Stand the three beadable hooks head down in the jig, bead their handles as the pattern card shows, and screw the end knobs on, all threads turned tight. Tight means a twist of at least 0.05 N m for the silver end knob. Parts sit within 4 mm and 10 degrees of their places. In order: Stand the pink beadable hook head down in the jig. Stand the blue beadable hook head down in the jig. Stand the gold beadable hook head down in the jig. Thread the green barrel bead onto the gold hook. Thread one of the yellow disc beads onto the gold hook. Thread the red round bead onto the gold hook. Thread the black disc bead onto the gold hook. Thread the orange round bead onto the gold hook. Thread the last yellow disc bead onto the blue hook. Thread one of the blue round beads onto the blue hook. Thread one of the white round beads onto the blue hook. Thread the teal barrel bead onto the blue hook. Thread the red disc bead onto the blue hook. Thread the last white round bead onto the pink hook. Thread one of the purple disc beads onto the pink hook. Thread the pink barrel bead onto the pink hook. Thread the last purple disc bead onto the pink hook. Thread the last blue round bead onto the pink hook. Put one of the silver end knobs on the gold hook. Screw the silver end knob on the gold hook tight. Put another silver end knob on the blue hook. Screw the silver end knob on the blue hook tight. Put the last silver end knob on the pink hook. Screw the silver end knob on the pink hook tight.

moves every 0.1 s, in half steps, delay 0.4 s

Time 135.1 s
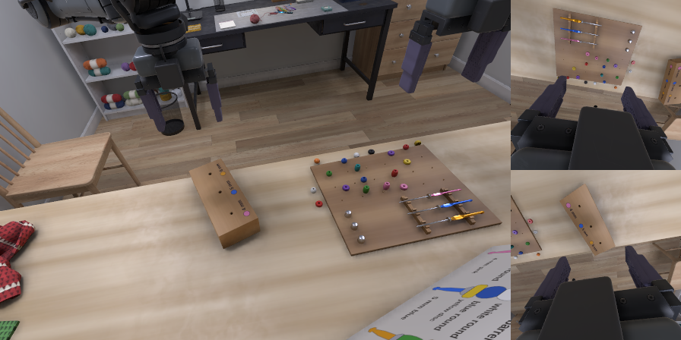C546 R464567346500600500401500484094e393522401 L568557345500600500401500484094e516520417

hold
L499516506
L498540514
L496568524
L494590531500500500460
L486594537500500500460
L478582543500500500460
L477558539502510496460
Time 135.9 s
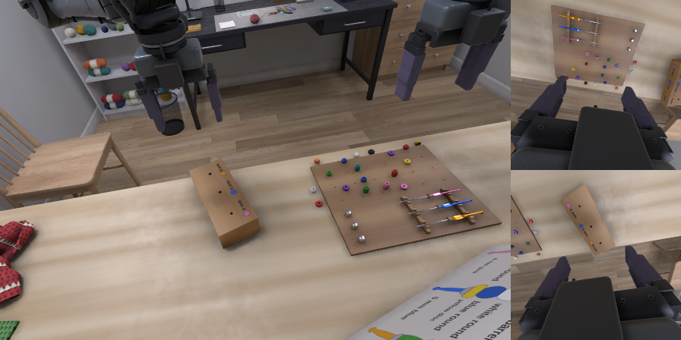C546 R464567346500600500401500484094e393522401 L568563347500600500401500484094e515521418

L483530527505526493460
L488512517508534494469
L491506515508536494500
L491506515508536494500
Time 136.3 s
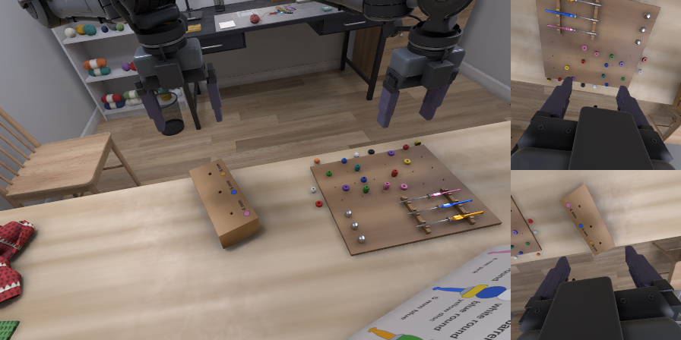C546 R464567346500600500401500484094e393522401 L564582356500600501401500485068e507524424

L490506513509536493500
L490504513509536493500
L490502513508536494500
L490502513508536494500
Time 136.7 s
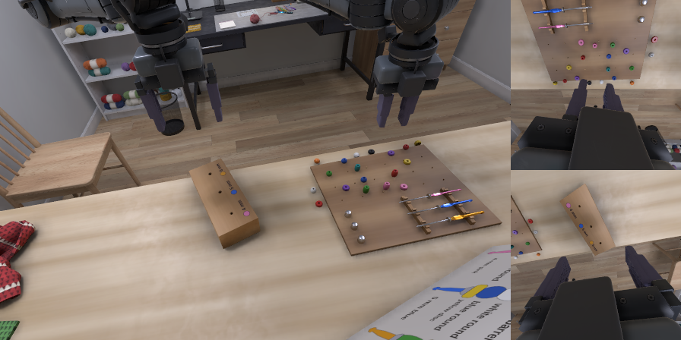C546 R464567346500600500401500484094e393522401 L561585360506600505401505511030e507525431

L490500513508536494500
L490500513508536494500
L489500512508536494500
L489500512508536494500
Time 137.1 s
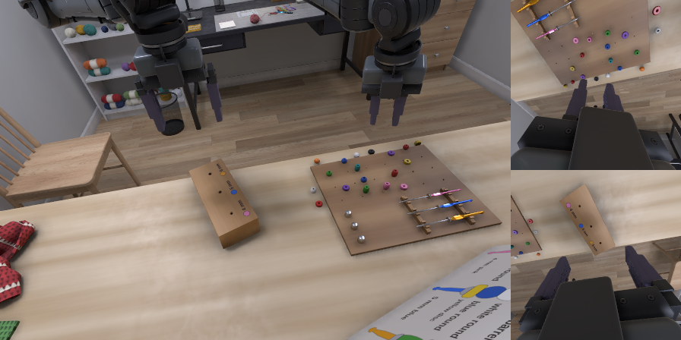C546 R464567346500600500401500484094e393522401 L559586363514599510408509538030e510525437

L490498513508534494500
L490498513508536494500
L489498512508536494500
L489498512508536494500
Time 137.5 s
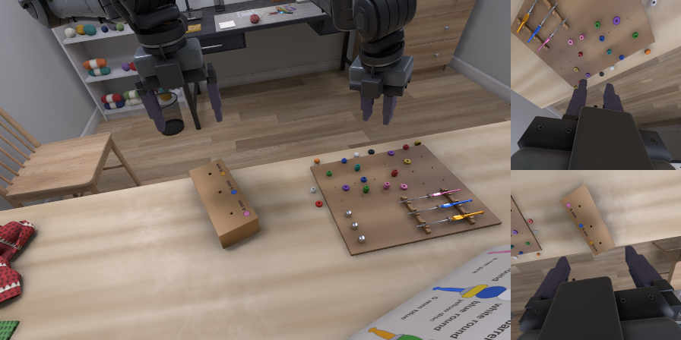C546 R464567346500600500401500484094e393522401 L557586365522597511423510563030e514524444

L489498512509536493500
L489498512508530494500
L487500513505524496500
L489500509503514498500
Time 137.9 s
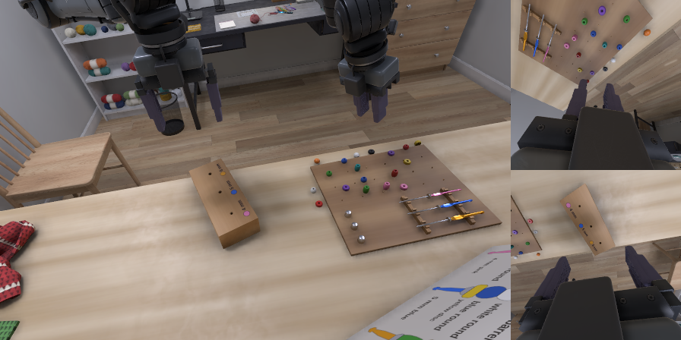C546 R464567346500600500401500484094e393522401 L554585368530595510444509582030e518522450

L495500504502506499500
hold
hold
hold
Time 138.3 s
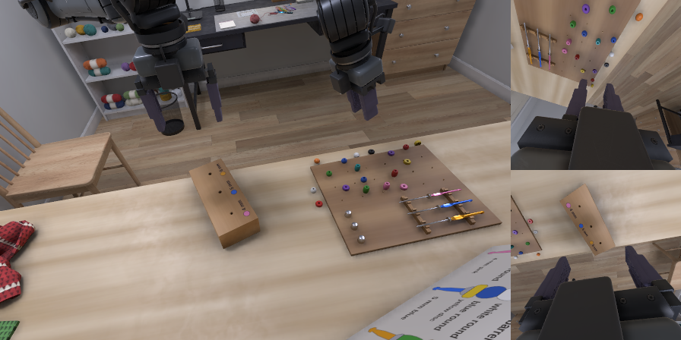C546 R464567346500600500401500484094e393522401 L551585371536593508463507593030e524519455

B504501502
B516502508
B531505515
B543507521
B552509525
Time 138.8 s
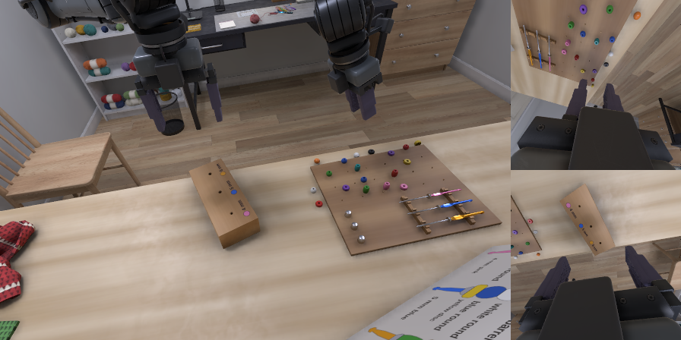C546 R464567346500600500401500484094e393522401 L551585371536593507464506593030e524519456

B556509528
B555509527
B549508524
B539507520
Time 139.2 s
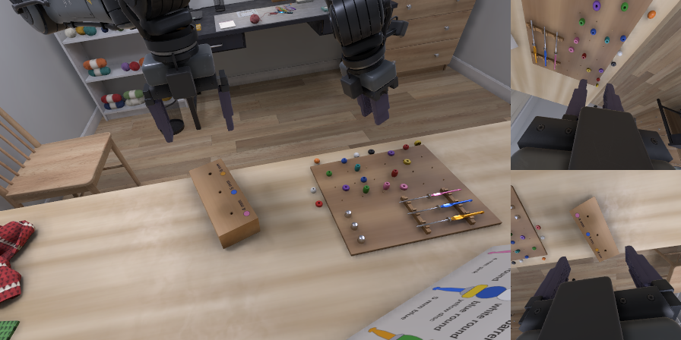C546 R472567336500600500402500480094e399522388 L558585365536593509461507592030e528519448

B525504513
B510502506
hold
hold
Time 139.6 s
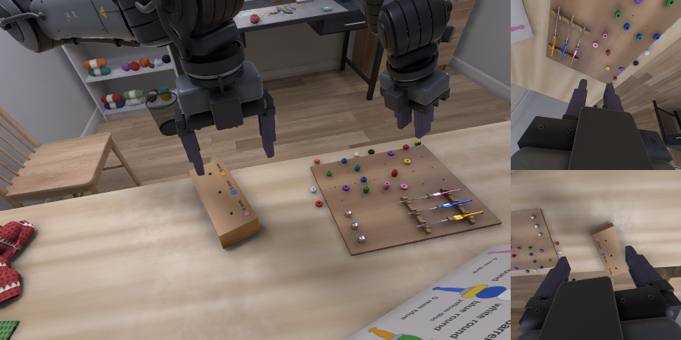C546 R489567316500600500404500472094e411522363 L572585352535593511453507588030e535519433

hold
hold
hold
R481504502492492496460 L502520493500504500492
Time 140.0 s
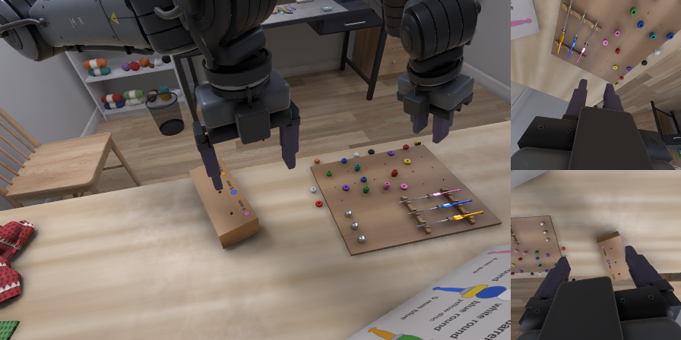C546 R494567312500600500405500469094e416522356 L576585349534593513451506587030e537519429

R463508504482484494460 L506544485502508499500
R450512504478480492460 L507564479506518498500
R450512504475476492500 L510572471508528497500
R448512505475474492500 L512576470506532495500
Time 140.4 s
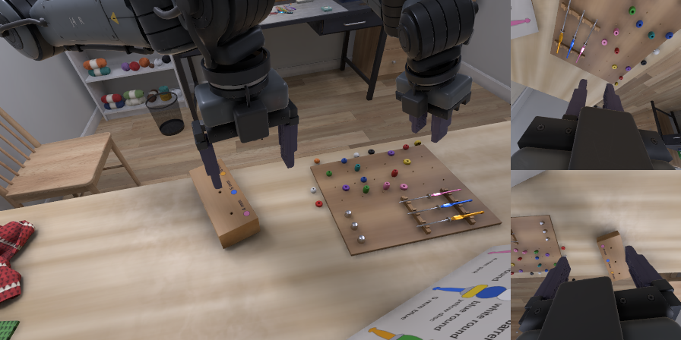C546 R494567312500600500405500469094e415522356 L576585350534593513451506587030e537519429

R447512507477474490460 L509576473506532495500
R448512508480474491465 L508562478506524498500
R448510508480472491500 L506544485504516499500
R449510510481470489500 L502522493
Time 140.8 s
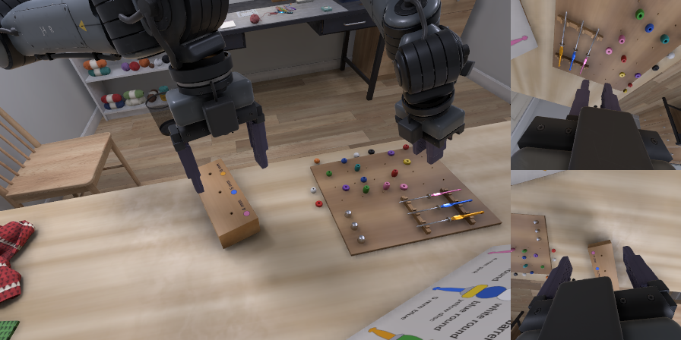C546 R484569313507599484411499455080e398525357 L578598345538592511463504593022e544518423

R450512511484470490500 L500506497
R450510511484470490500
R449510510484470490500
R449510510486470488500
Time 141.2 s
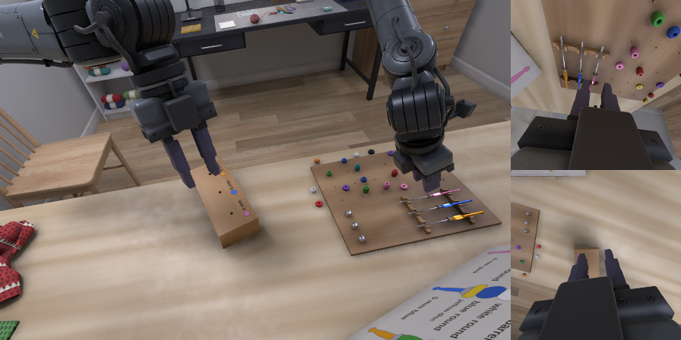C546 R472571314519594470422496438030e375523355 L580612340542590509481500598022e550516413

R452510513488468489500
R450510514490466487500
R449512513492468486500
R448512515494468487500
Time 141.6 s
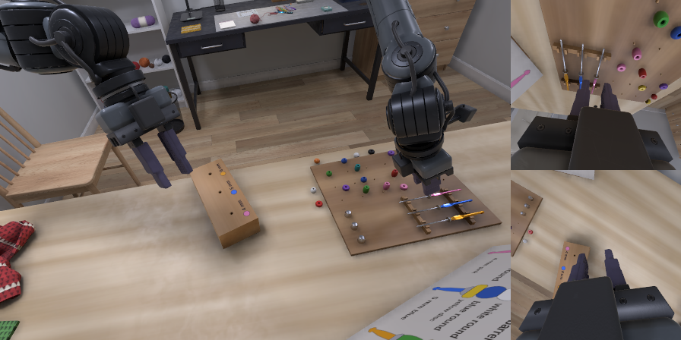C546 R461573317533588465438493422030e354514351 L580613340542590508482500598022e550516412

R450510517494466487500
R447510517496466485500
R445510518499468486500
R447510517500468484500
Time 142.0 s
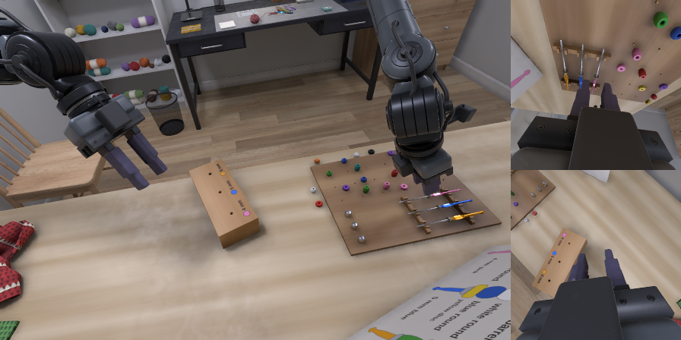C546 R450576320550581468458491410030e338502350 L580613340542590508481500598022e550516412

R447510517503468482500
R445510518505468481500
R444510519505470481500
R442510520508470481500
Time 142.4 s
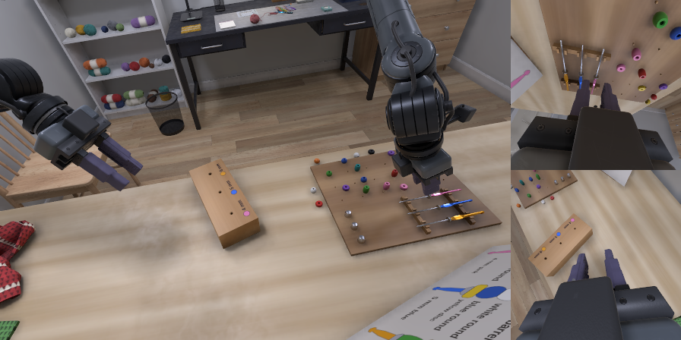C546 R438578323564574481481491402030e327489347 L580613340542590508481500598022e550516412

R442510520509472480500
R448508518509476483500 L500500500
R460506517507480487500
R478502507504488492500
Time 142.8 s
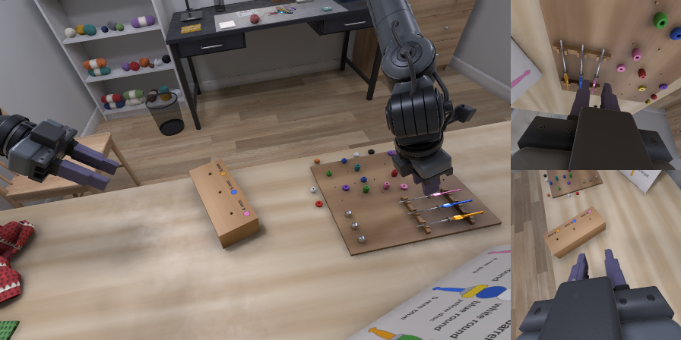C546 R426580328577564500504495400030e322481345 L580613340542590508481500598022e550516412

hold
hold
hold
L500514500
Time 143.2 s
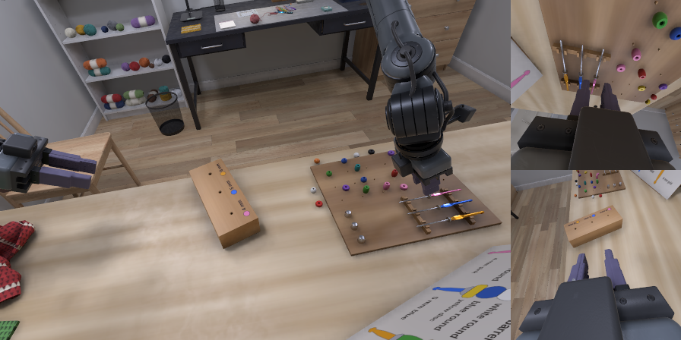C546 R414582332582554518522500402030e322479343 L580613340542590508481500598022e550516412

L500528500
L500536500499502498500
L500538500
L498536501
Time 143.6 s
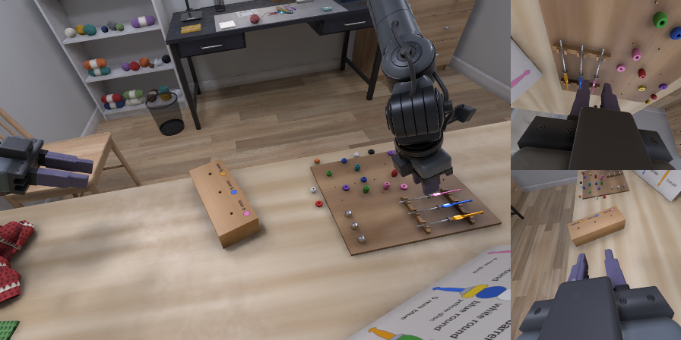C546 R413582332583552520524500403030e322479342 L580613340542590508481500598022e550516412

L499528498
L500516500
hold
hold
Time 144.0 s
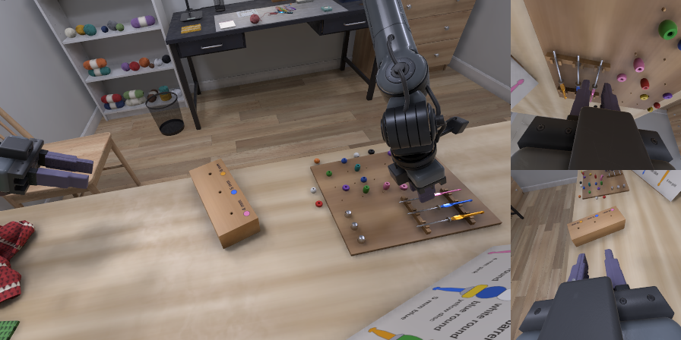C546 R414582332583552520524500403030e322479342 L580620340543590508482500598022e549517408

L498500501500500500478
hold
hold
hold
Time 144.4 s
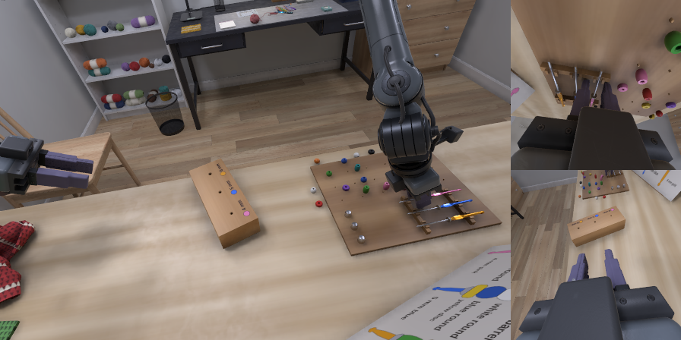C546 R414582332583552520524500403030e322479342 L580624340543590507482500598022e548517405

hold
hold
hold
hold
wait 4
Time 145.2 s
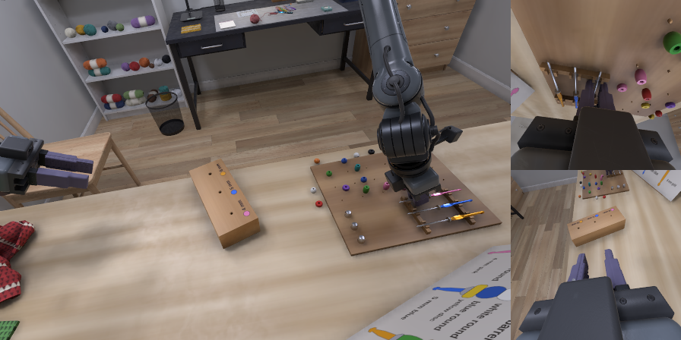C546 R414582332583552520524500403030e322479342 L580624340543590508482500598004e548517406

L500476500498498501500
L497450500497496505500
L486436498488492514500
L471434495482486522500e464512564
L451440496480484526500
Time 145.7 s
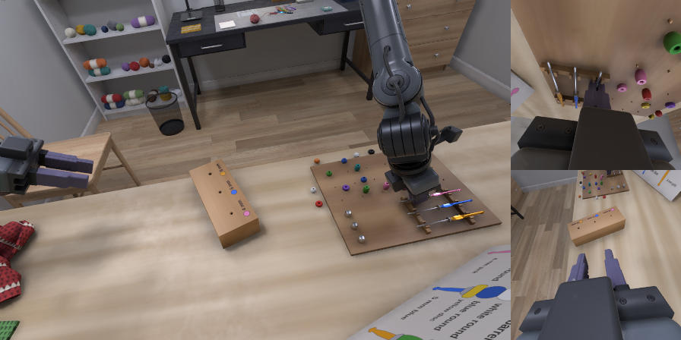C546 R413582332583552520524500403030e322479342 L580623340543590507482500598002e548517406

L435454495480484526500
L425468496480484526500
L418478494480484526500
L414482492480484526500
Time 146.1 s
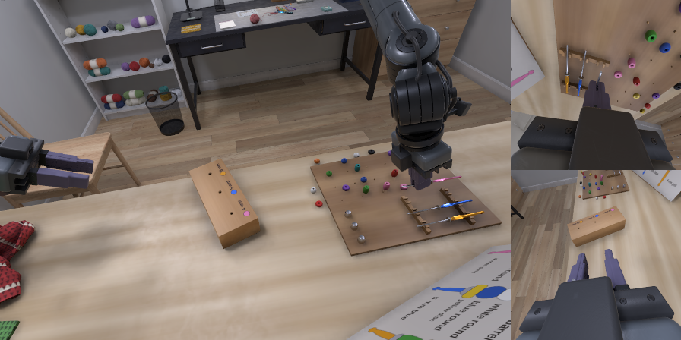C546 R414582332583552520524500403030e322479342 L575609339531595501474508596002e546518417

L414482492478484527500
L415482493477484526500
L417480492479482525500e403502506
L417480492480484526500
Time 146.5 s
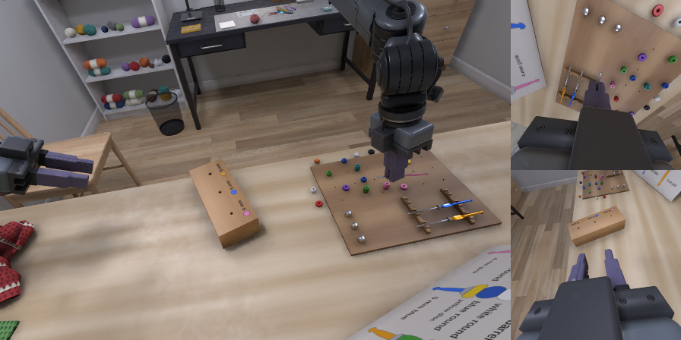C546 R414582332583552520524500403030e322479342 L558602338512599488460516590002e528522425

L416480490480484526500
L417480492480484526500
L419478491477484526500e451484519
L417478489477484526500e479484537
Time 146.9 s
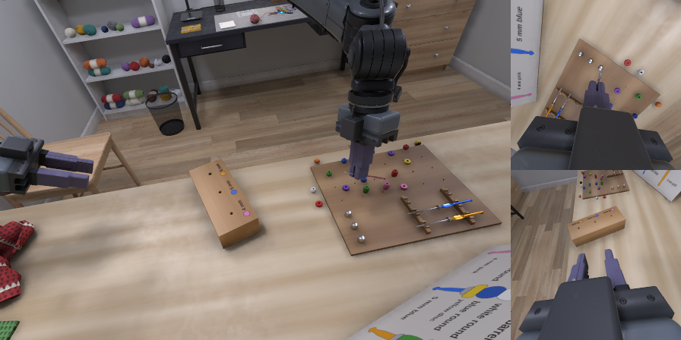C546 R414582332583552520524500403030e322479342 L539598336495596472445521581002e507524428

L420478492480484526500e489484544
L417478492478484527500e491482546
L417476492477486526500e489480544
L420476492477486526500e480478539
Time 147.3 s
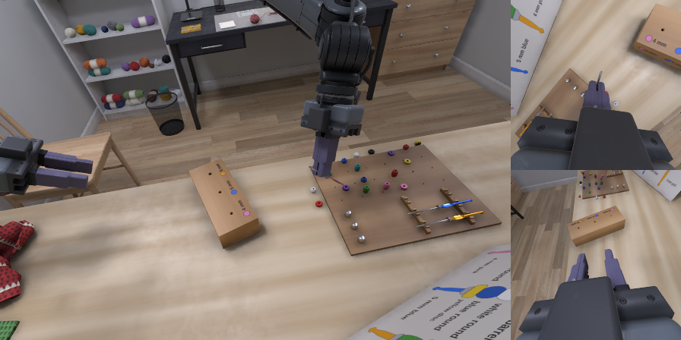C546 R413582332583553520524500403030e322479342 L521593334482587455432521570002e491521429

L420476492477484526500e481478538
L419476491479484525500e488478540
L421476494480484526500e484478531
L423486493478484527500e485482522
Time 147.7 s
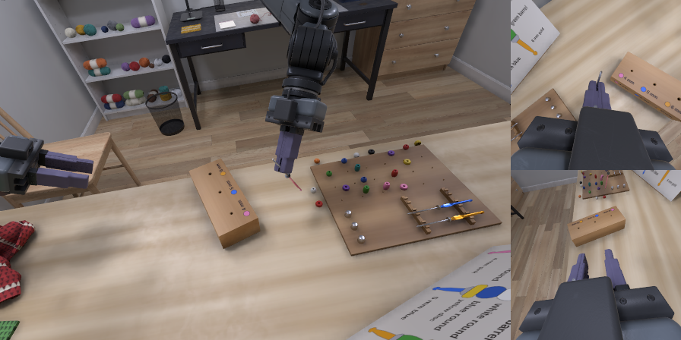C546 R414582332583552520524500403030e322479342 L502588332471574439420517558002e488517439

L428502493479484525500e498492514
L453522496482488519500e517504505
L482534499488492514500e520512489
L497524500493496508500e511510488
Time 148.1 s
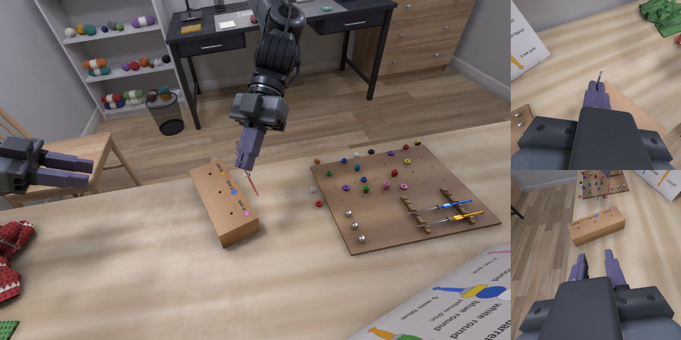C546 R414582332583552520524500403030e322479342 L485583330467557425411508545002e484512447

Le502504496
L500502500
hold
L499502498
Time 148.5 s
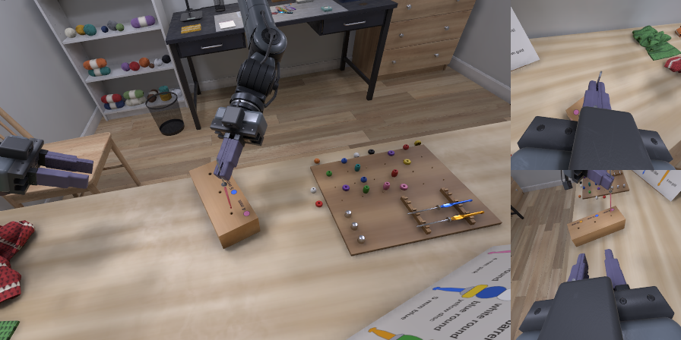C546 R414582332583552520524500403030e322479342 L476588329467543416407500537002e486513447

L499512498
L499524498
L499534498
L500540500
L500540500
